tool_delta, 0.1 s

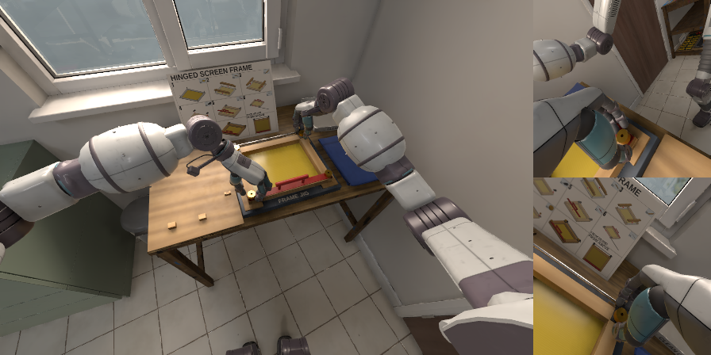R 153 559 657, 2 100 0, -35 1 94, 33, tips 21 31 153, 34 85 155, 9 84 154. L -53 562 352, -1 100 0, -98 -1 18, 33, tips 21 -32 153, 34 -85 155, 9 -85 154. Base. Head -8 54. Camera 641, 0 80 59, 100 0 0

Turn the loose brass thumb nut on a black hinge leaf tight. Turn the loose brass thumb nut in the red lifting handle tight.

R499501500499502455502t501499500i500501500m500501500 L501499500502499457502t500501500i500499500m500498500 B500500500 E500500
